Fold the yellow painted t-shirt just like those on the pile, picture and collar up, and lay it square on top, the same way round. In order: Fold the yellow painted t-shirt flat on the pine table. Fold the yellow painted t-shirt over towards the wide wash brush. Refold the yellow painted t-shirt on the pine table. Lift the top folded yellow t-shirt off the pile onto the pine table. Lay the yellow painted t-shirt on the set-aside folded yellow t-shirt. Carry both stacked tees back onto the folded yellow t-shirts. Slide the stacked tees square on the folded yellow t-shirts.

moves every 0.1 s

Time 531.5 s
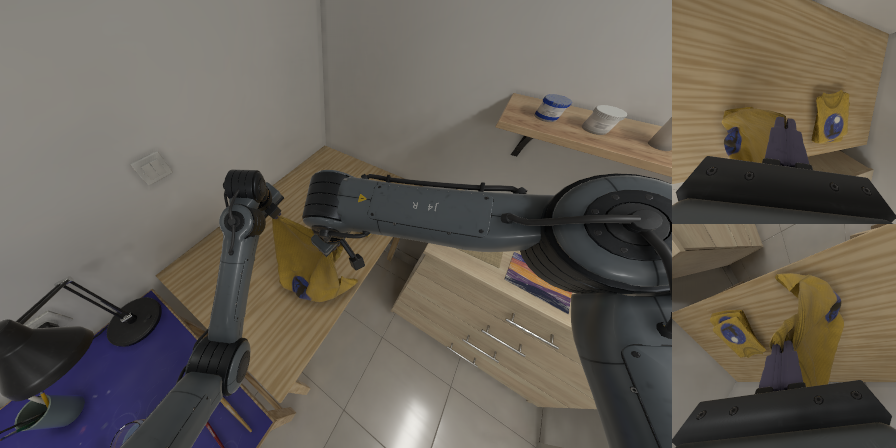C553 R497631333501594534430525433003e558543277 L453633363504591542566466567003e440630264 E502552

R500481500e499481500 L500480500e500480500
R500480500e500481500 L500480500e500480500
R500480500e499481500 L500481501e500481499
R500481500e499481500 L500482500e500481499
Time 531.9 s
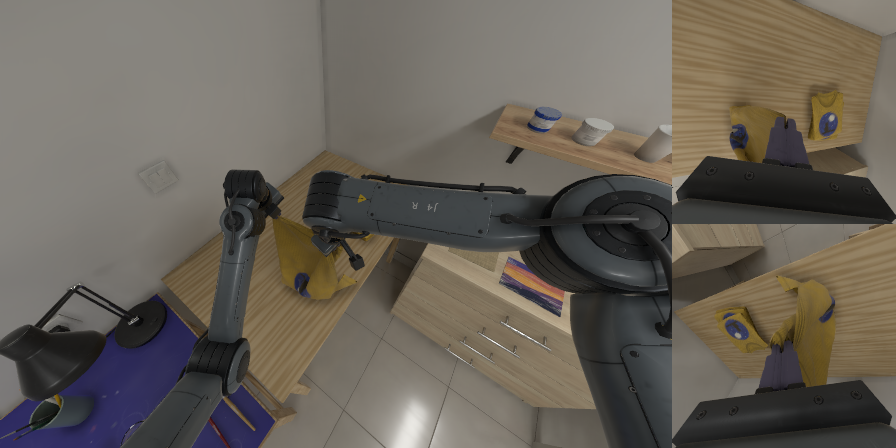C553 R497631333501594534430525433003e558544277 L453633364504591542566466567003e440630264 E502552

R500480500e499480500 L500480500e500481499
R500480500e499480500 L500480500e500481499
R500480500e500480500 L500480500e500480500
R500480500e500480500 L500479500e500480500
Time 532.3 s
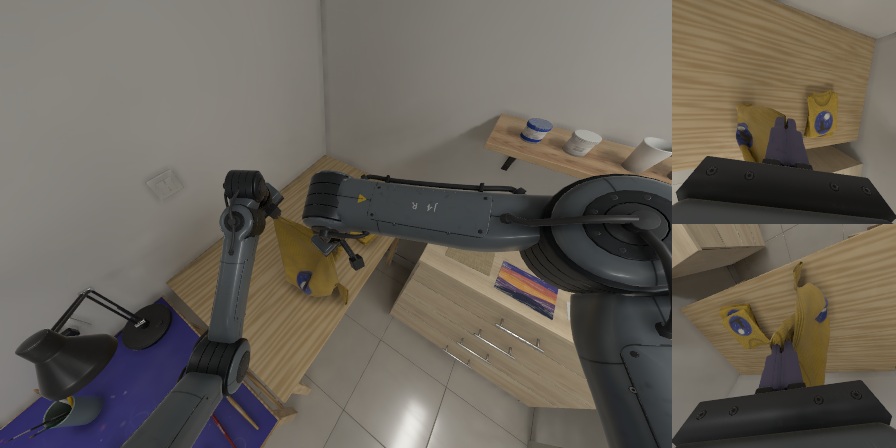C553 R497631333501594534430525433003e558544277 L453634363504591541566466567003e440631264 E502552

R500481500e499481500 L500481500e500481499
R500481500e499481500 L500481500e500481499
R500480500e500480500 L500480500e500480500
R500480500e500480500 L500480501e500480500
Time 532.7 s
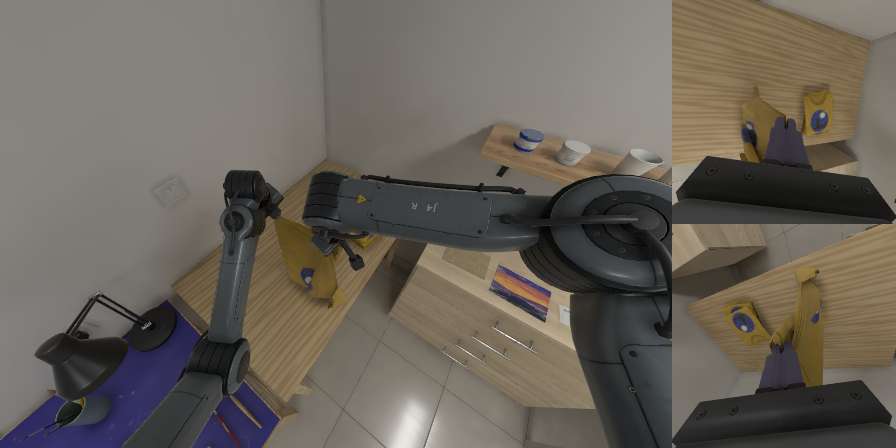C553 R497631333501594534430525433003e558544277 L453634363504591542566466567003e440631264 E502552

R500480500e500480500 L500481500e500481499
R500480500e499480500 L500480500e500481499
R500480500e499481500 L500480500e500481500
R500481500e500482500 L500481500e500482500
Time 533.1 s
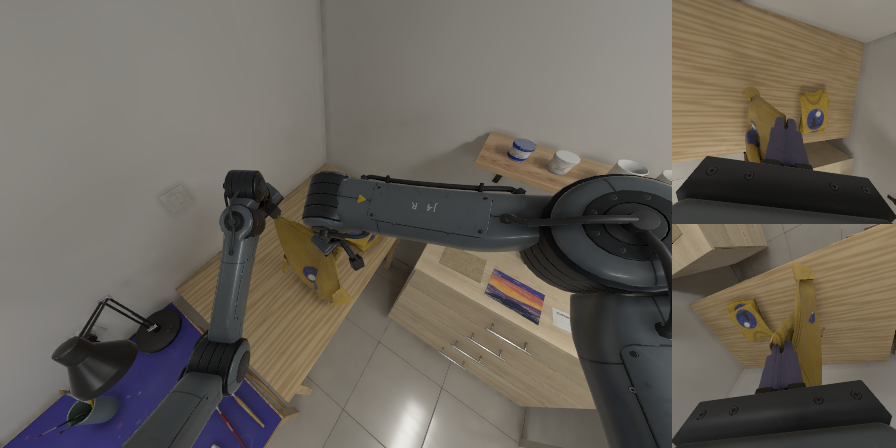C553 R497631333501594534430525433003e558544277 L453633363504591542566466567003e440631264 E502552

R500483500e500482500 L500483500e500482499
R500485500e499483501 L500485500e500482498
R500489500e499486501 L500489500e500485497
R500493500e499491501 L500493500e500492498
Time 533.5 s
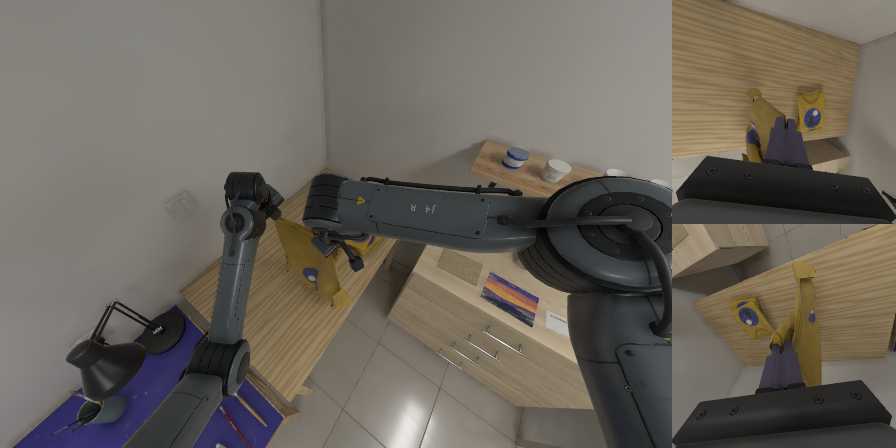C553 R497633333501594534430525433003e558545277 L453635363504591541566466567003e440631263 E502552

hold
hold
hold
hold
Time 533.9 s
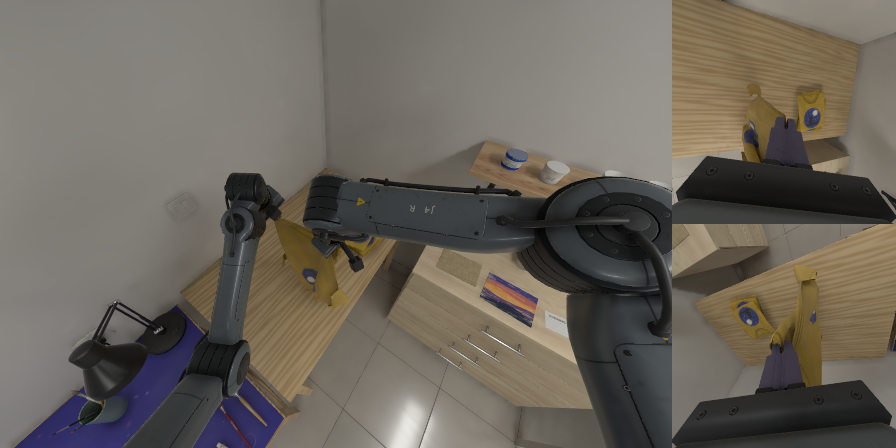C553 R497633333501594534430525433003e558544277 L453635363504591542566466567003e440631263 E502552

R501497500 L500497501501500500500
R501496500501500499500 L499495501
R500495499 L498494502501500499500
R500495499501499499500 L498494502
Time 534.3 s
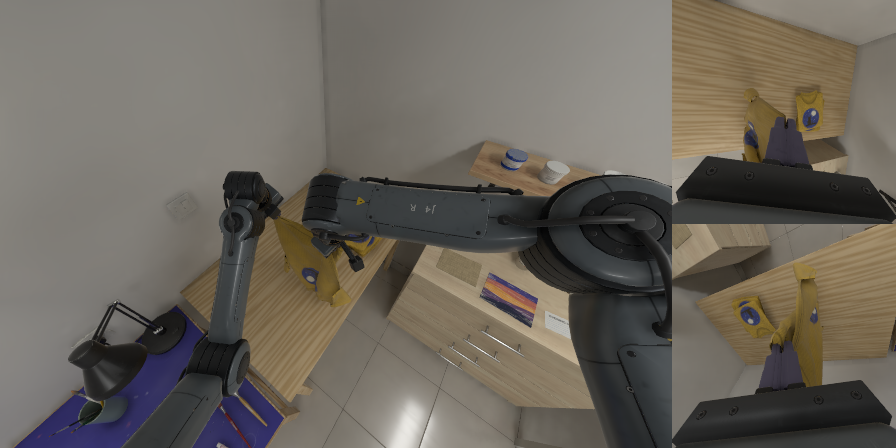C553 R497632333502594535430526434003e558544277 L452634364505590543565465567003e440631263 E502552

R501494499 L499494502
R502494499501500498500 L498494502501500500500
R501494499 L497493502502500499500
R500494498501499499500 L497492502
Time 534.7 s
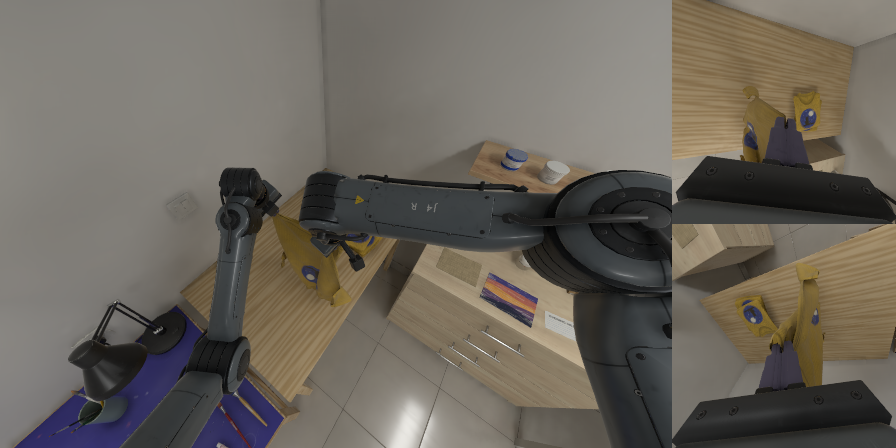C553 R498629333503593536431528434003e558542276 L451631365506590544565463566003e441630264 E502552

R501493498501499499500 L498492503501501499500
R502493499 L498492503
R501493499501500498500 L498492502501500499500
R501493499 L498492502
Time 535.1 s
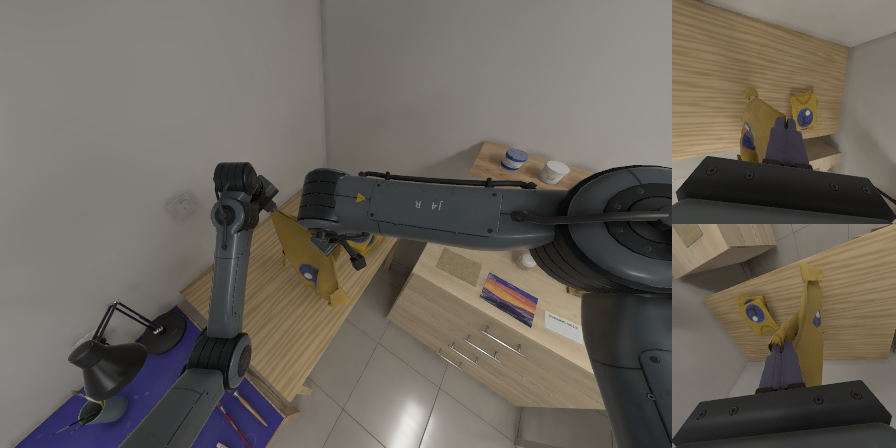C553 R498626332505593538432530433003e558540275 L450628366507589545565462565003e441628266 E502552

R501493498501499499500 L497492502502500499500
R501493499501499499500 L497492503
R501493499501500498500 L498492502
R501493499 L498492502501500500500
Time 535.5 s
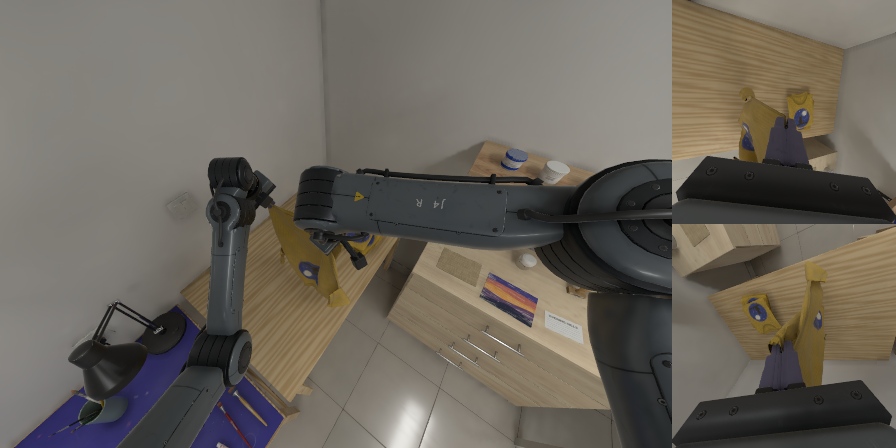C553 R499623331506592539433533433003e558538275 L449624367508588546565460565003e442627267 E502552

R501493498501499499500e499491496 L497493502501500499500
R501494498501499499500e497489495 L498493502501500499500
R501494499e496489495 L498493503502500499500
R501494499501500499500e497490495 L498493503
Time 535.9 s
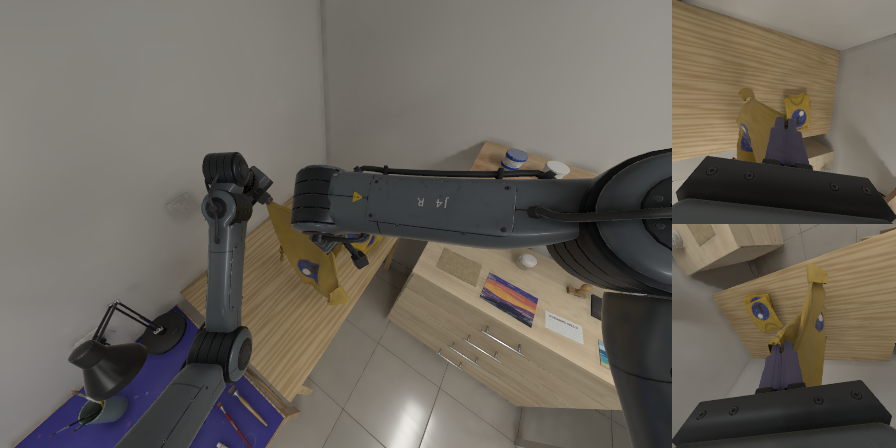C553 R499621331507591540434534433003e557534273 L448621368509587548564458564003e442626268 E502552

R501494499 L498493502
R501495499500499498500 L498494501501500500500
R501496499 L499495501
R501496499501500499500 L499496501501500499500
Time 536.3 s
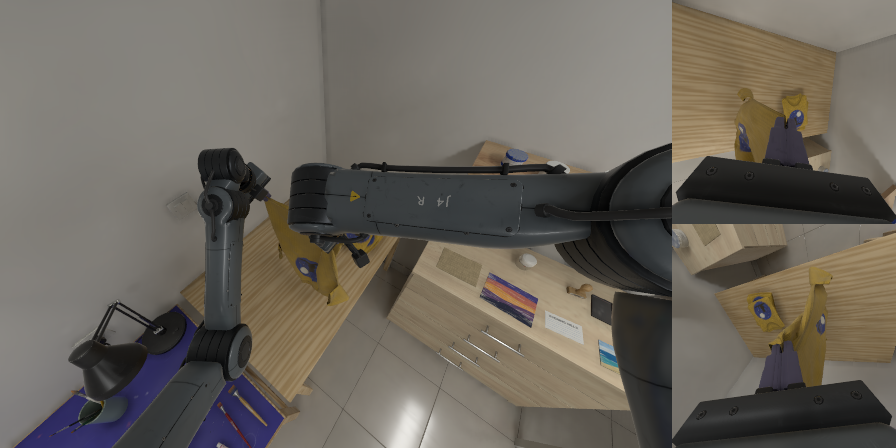C553 R499619330508591541435536433003e556532272 L448619368510587549564457563003e442625269 E502552

L499497501
hold
hold
hold
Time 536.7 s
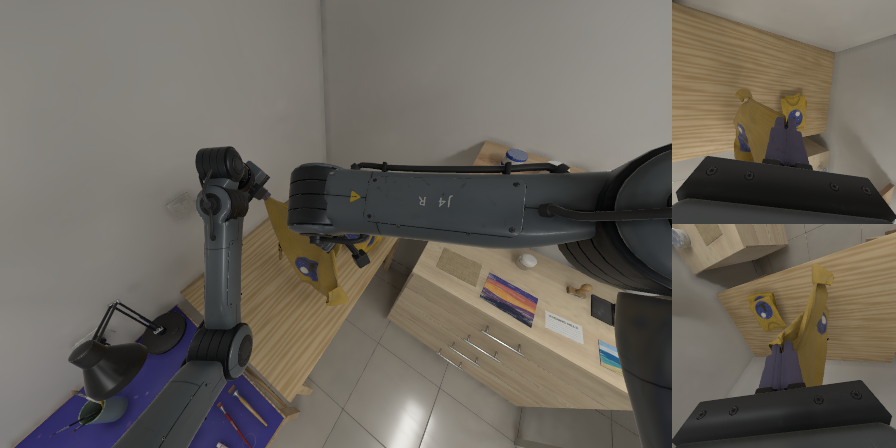C553 R500618330509590542435537433003e556531271 L447618369510586550564456563003e442625269 E502552

hold
hold
hold
hold
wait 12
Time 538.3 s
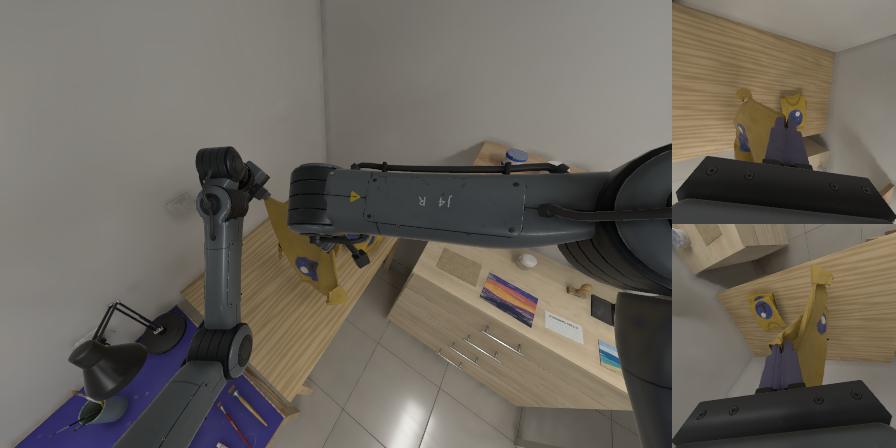C553 R500618330509590542435537433003e556531271 L447618369510586550564456563003e442625269 E502552

R500500500500496498500 L500500501
R500499500499492496500
R500499500499491496500
R501500500499491496500 L499499501
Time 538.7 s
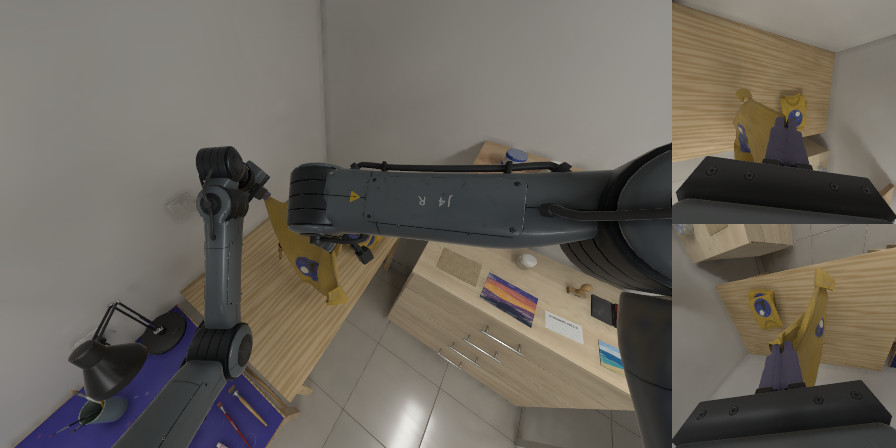C553 R500618330509591542445539426003e556531271 L447618369510586550564456563003e442624269 E502552

R501500500499490495500
R501499500499489495500 L499499501
R501499500499489495500
R501500500499489495500 L500499501
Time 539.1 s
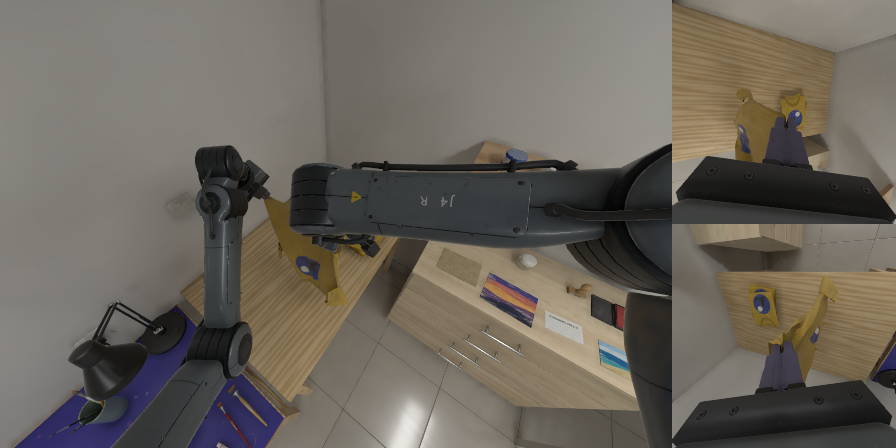C553 R500617330509591541461541418003e556530271 L447617369510586550564456563003e442624269 E502552

R500500500499488494500e497494497
R501499500499487494500 L499499501
R501499500499487494500 L499500501
R501500500499487494500 L499500501
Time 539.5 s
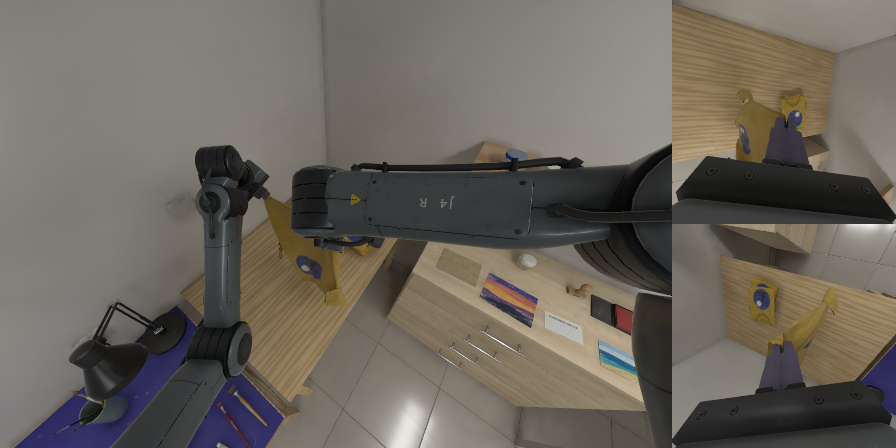C553 R500618330509591542482542411003e555528270 L447618370510586549564456563003e442624269 E502552

R500499500499487494500 L500499501
R501499500499486493500 L500499502
R501499500499485493500
R501499499498485493500e497494496 L499499501
